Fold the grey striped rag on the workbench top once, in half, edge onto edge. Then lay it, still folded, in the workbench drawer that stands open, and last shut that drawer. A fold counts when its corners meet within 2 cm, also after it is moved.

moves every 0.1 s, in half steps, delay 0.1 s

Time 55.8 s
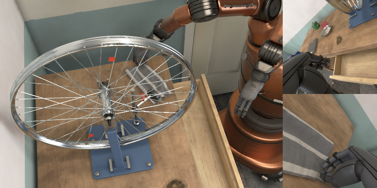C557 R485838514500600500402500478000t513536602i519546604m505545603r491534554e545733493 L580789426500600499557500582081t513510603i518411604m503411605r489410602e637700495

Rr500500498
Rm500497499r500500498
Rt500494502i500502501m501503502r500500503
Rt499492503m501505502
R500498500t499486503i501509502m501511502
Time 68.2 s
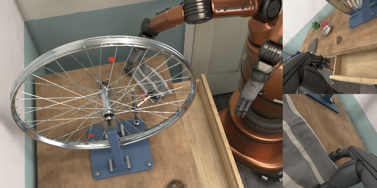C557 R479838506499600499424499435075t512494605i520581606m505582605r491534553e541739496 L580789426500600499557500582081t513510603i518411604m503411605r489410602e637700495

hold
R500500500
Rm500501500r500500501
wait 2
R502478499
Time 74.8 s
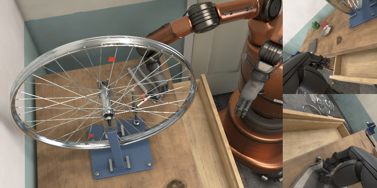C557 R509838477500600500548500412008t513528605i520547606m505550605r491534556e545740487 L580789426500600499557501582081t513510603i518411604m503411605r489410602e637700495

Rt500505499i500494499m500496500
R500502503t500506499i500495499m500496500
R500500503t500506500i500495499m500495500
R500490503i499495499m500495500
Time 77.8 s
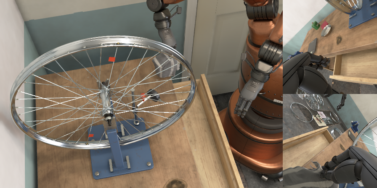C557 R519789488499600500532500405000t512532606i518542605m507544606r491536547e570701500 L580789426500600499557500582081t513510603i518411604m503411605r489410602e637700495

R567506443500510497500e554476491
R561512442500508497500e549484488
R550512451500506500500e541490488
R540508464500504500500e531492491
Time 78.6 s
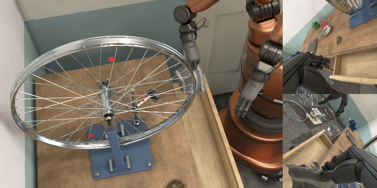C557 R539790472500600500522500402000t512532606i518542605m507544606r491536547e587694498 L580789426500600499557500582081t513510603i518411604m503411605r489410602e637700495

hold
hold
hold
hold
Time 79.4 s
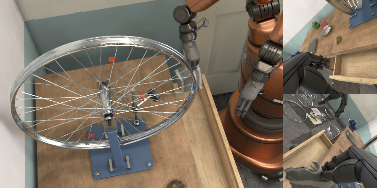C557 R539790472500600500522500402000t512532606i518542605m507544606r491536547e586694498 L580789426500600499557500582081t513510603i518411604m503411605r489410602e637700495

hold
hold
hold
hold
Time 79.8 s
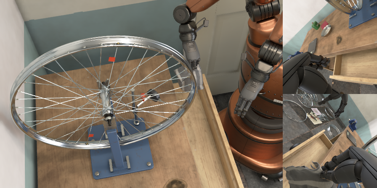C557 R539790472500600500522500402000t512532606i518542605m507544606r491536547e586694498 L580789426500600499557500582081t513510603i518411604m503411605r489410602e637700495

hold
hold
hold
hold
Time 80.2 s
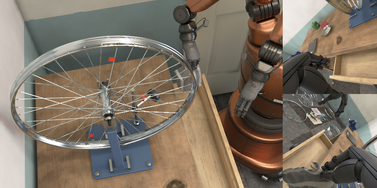C557 R539790472500600500522500402000t512532606i518542605m507544606r491536547e586694498 L580789426500600499557500582081t513510603i518411604m503411605r489410602e637700495

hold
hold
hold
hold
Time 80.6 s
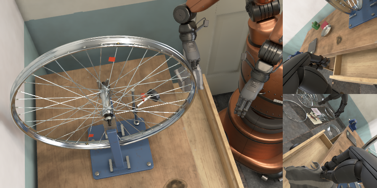C557 R539790472500600500522500402000t512532606i518542605m507544606r491536547e586694498 L580789426500600499557500582081t513510603i518411604m503411605r489410602e637700495

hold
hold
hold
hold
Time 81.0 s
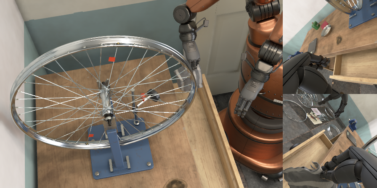C557 R539790472500600500522500402000t512532606i518542605m507544606r491536547e586694498 L580789426500600499557500582081t513510603i518411604m503411605r489410602e637700495

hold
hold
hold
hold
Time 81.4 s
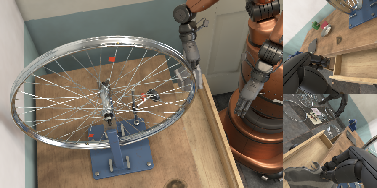C557 R539790472500600500522500402000t512532606i518542605m507544606r491536547e586694498 L580789426500600499557500582081t513510603i518411604m503411605r489410602e637700495

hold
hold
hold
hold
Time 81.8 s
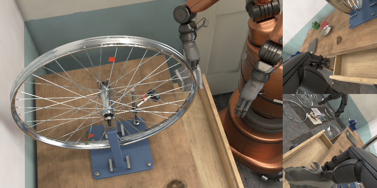C557 R539790472500600500522500402000t512532606i518542605m507544606r491536547e586694498 L580789426500600499557500582081t513510603i518411604m503411605r489410602e637700495

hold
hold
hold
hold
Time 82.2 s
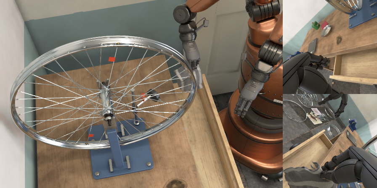C557 R539790472500600500522500402000t512532606i518542605m507544606r491536547e586694498 L580789426500600499557500582081t513510603i518411604m503411605r489410602e637700495

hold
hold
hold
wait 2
R502526496
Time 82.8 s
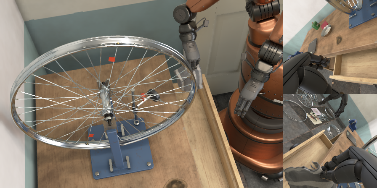C557 R539790472500600500522500402000t512532606i518542605m507544606r491536547e586694498 L580789426500600499557500582081t513510603i518411604m503411605r489410602e637700495

R503554490e470522475
R501580489500498500500e457538458
R502594486e450550448
R504594482500498500500e452556448
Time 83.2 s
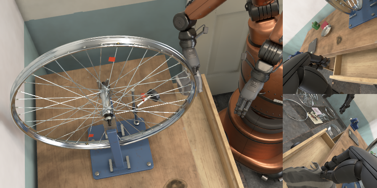C557 R539804470500600500523500403000t512532606i518542605m507544606r491536547e578702489 L580789426500600499557501582081t513510603i518411604m503411605r489410602e637700495

R504584479e462556454
R504574476501498502500e470552458
R505566471500496503500e477550460
R507560459e485548461
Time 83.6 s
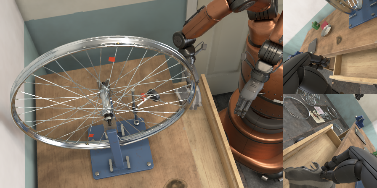C557 R540822465500600501524500403000t512532606i518542605m507544606r491536547e570714479 L580789426500600499557501582081t513510603i518411604m503411605r489410602e637700495

R506554449500498500500e493546462
R507544444e502542463
R506538439
R507536437
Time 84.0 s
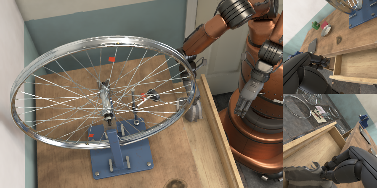C557 R542833453500600500526500403000t512532606i518542605m507544606r491536547e570723471 L580789426500600499557500582081t513510603i518411604m503411605r489410602e637700495

R507536437500498500500
R508538438
R507538441
R508538445498500501500
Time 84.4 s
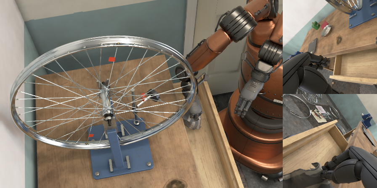C557 R543842439501600501527500404000t512532606i518542605m507544606r491536547e571732465 L580789426500600499557500582081t513510603i518411604m503411605r489410602e637700495

R508536451
R507538454
R507538454e488534491
R508540455500498500500e475528504
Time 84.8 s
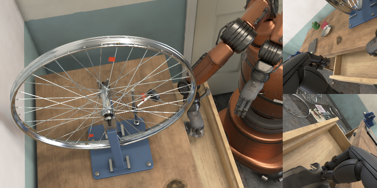C557 R545850428500600500527500404000t512532606i518542605m507544606r491536547e571740461 L580789426500600499557501582081t513510603i518411604m503411605r489410602e637700495

R507540457e477534503
R507540454e478538502
R509538453e480536503
R507538454e483542501
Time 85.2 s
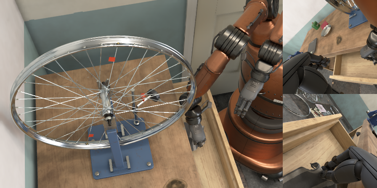C557 R546858419500600500527500404000t512532606i518542605m507544606r491536547e567746462 L580789426500600499557500582081t513510603i518411604m503411605r489410602e637700495

R507540457e486544501
R507538459e486546501
R506538465
R504536476e496544498
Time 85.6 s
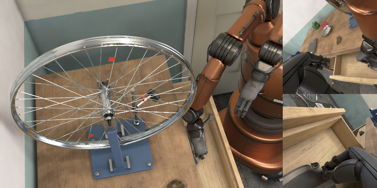C557 R548867409500600500527500404000t512532606i518542605m507544606r491536547e564756462 L580789426500600499557501582081t513510603i518411604m503411605r489410602e637700495

R505534486e488540504
R501530492
R501528494
R500500500 L500500500
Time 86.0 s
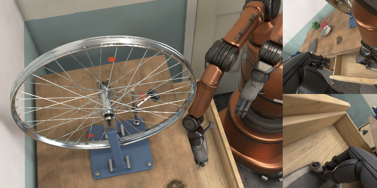C557 R548874406500600500527500404000t512532606i518542605m507544606r491536547e563764462 L580789426500600499557501582081t513510603i518411604m503411605r489410602e637699494

hold
hold
hold
hold
R506500498500512500500
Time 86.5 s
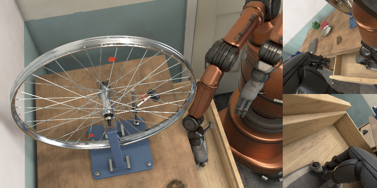C557 R548874406500600500527500404000t512532606i518542605m507544606r491536547e563764462 L580789426500600499557500582081t513510603i518411604m503411605r489410602e637699495

R512502496500522500500
R512510496
R506518498500504500500
R502514499
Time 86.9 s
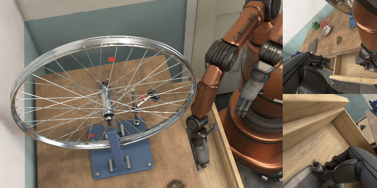C557 R550876405500600500517500402000t512532606i518542605m507544606r491536547e562764462 L580789426500600499557501582081t513510603i518411604m503411605r489410602e637699495

hold
hold
R500502497t503522491m498491495
R501502494t502513494i501497498m498498497r500499502
R502500493t501496498i502511501m499510499r500498505
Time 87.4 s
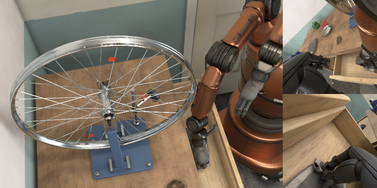C557 R550877404500600500517500401000t512532606i518542605m507544606r491536547e563765462 L580789426500600499557501582081t513510603i518411604m503411605r489410602e637699495

R502500493t501485499i501517500m499516499r500499506
R502500493t501481499i501519500m500519500r500500506
R499500493t500484500i500515499r500499504
R499498493t500493500i500508500m500506501r500499503
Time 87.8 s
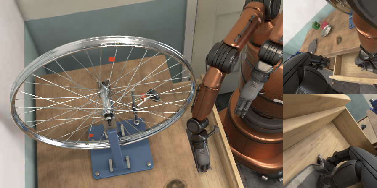C557 R551877403500600500517500401027t513519604i520558605m505560605r491535554e563767461 L580789426500600499557500582081t513510603i518411604m503411605r489410602e637699495

R502498493
R502500493
R502500493
R502498493
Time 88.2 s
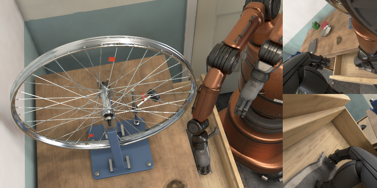C557 R551877401500600500517500401036t513515604i520564606m505564606r492534556e564767461 L580789426500600499557500582081t513510603i518411604m503411605r489410602e637699495

R502496493e497500502
R500478497
R498456504
R500444526500502500500
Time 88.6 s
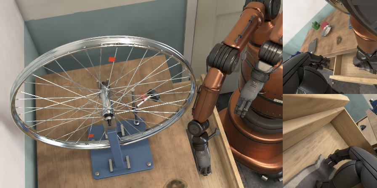C557 R551875400500600500517500401036t513515604i520564606m505563606r492534556e564766461 L580789426500600499557500582081t513510603i518411604m503411605r489410602e637699495

R499444554
R496456576500502500500
R496472586500502500500
R494486593
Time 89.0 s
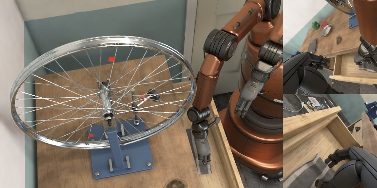C557 R550863413500600500515500401036t513515604i520564606m505563606r492534556e558748468 L580789426500600499557500582081t513510603i518411604m503411605r489410602e637699495

R492492595e495470514
R491494593e507476502
R492496587e512488493
R493498569e511496491
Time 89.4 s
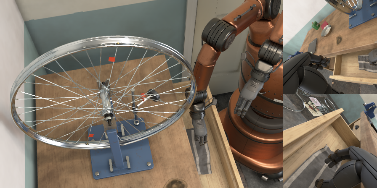C557 R548862433500600500515500401036t513515604i520564606m505563606r492534556e559743469 L580789426500600499557500582081t513510603i518411604m503411605r489410602e637699495

R494498548e503500498
R497498525e498496504
hold
hold
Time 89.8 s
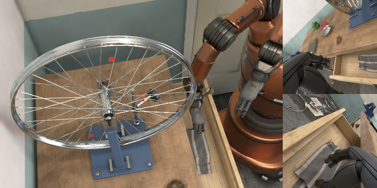C557 R547861442500600500515500401036t513515604i520564606m505563606r492534556e559742469 L580789426500600499557500582081t513510603i518411604m503411605r489410602e637699495

hold
R515516496501498494500t500501500i500499500m500499500
R525534493501496489500t500506499i500497499m500497499r500500499
R529542492502496486500t500503500i500497500m500497500r500501500
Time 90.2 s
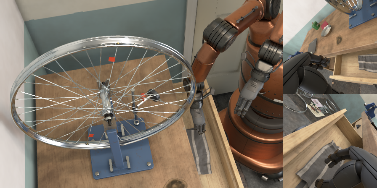C557 R550865441504600501517500401034t513516604i520563605m505563605r492534556e558746469 L580789426500600499557501582081t513510603i518411604m503411605r489410602e637699495

R527542492501498489500t500506499i500497499m500497499r500500499
R518538494502498493500t500499500i500501500m499500500r500500501
R510534497t500499500i500500501m500501500
R504530499t500498501i500500501m500501501
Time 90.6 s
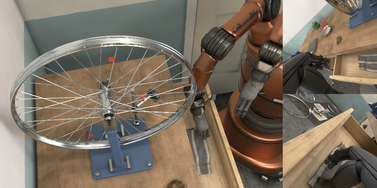C557 R555874440510599502518500402030t513519604i520561605m505561605r492534556e557754467 L580789426500600499557500582081t513510603i518411604m503411605r489410602e637699495

R502528499499500498500i500499500
R502516499r500500499
Rm500499500
R501500502
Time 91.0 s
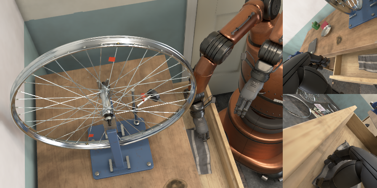C557 R555877440511599502518500402030t513518605i520560605m505561605r492534555e557758467 L580789426500600499557500582081t513510603i518411604m503411605r489410602e637699495

hold
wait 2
R501502502496500501500t500506500i500495500m500494500
R501504502492500499500
hold
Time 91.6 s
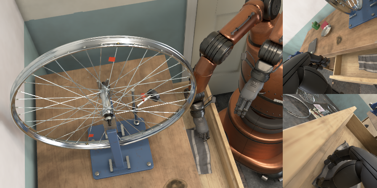C557 R555878440511599499518497402025t513520605i520558605m505558605r492534555e557758467 L580789426500600499557500582081t513510603i518411604m503411605r489410602e637699495

Rt500505500i500495500m500495500
Rt500505500i500495500m500495500
Rt500505500i500495500m500495500
Rt500506500i500495500m500495500
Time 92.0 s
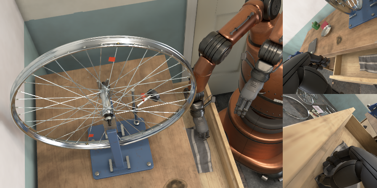C557 R555878440511599498518496402014t513525605i520552605m505552605r492534555e556759468 L580789426500600499557500582081t513510603i518411604m503411605r489410602e637699495

Rt500505500i500495500m500495500
Rt500506500i500495500m500495500
Rt500506500i500495500m500495500
R501498502t499506500i500495500m500495500
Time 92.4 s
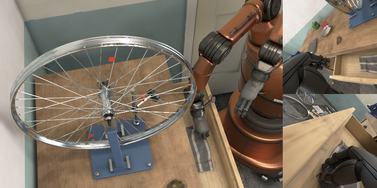C557 R555878440511599498518496402003t513531605i520547605m505546605r492534555e556759468 L580789426500600499557500582081t513510603i518411604m503411605r489410602e637699495

R500494503t499506499i500494499m500495500
R494478499501500502500t500508499i500494499m500494500
R488462497504500505500t500508499m500495499
R486458498505500506500t500509497i499498499m499496497
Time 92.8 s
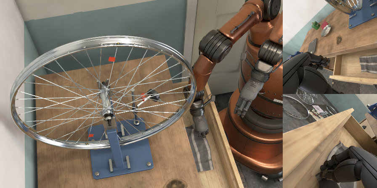C557 R554874440510599499518497402000t513533606i521541605m506543607r492534555e556757468 L580789426500600499557500582081t513510603i518411604m503411605r489410602e637699495

R486464498504500505500t500516495i498495498m499492496r500500498
R492478499502500503500t501519494i497493497m499489495
Rr500500497
hold
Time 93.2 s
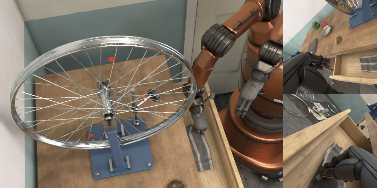C557 R552868440507600501518500402000t513534606i520539604m507544607r492534554e558749468 L580789426500600499557500582081t513510603i518411604m503411605r489410602e637699495

Rr500500498
Rr500500498
R498498501r500500498
R490488500500500503500r500500498
R480476500498500507500r500501498
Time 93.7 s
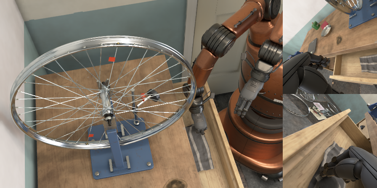C557 R551867440506600501518500402000t514534606i519538604m508543607r492534550e558748468 L580789426500600499557500582081t513510603i518411604m503411605r489410602e637699495

R476472501499500508500r500501498
R473472501499500511500r500501498
R470480500498500514500
R466490501496500518500r500501499e513496490
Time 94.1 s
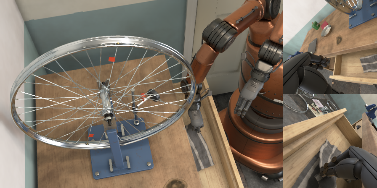C557 R545862440499600500519500402000t513534606i519538604m508543607r492535548e558744469 L580789426500600499557500582081t513510603i518411604m503411605r489410602e637699495

R467504503496500518500r500501499e522516476
R473518501496500518500e522526473
R480526500497500515500e522536473
R488526501497500510500e526536472
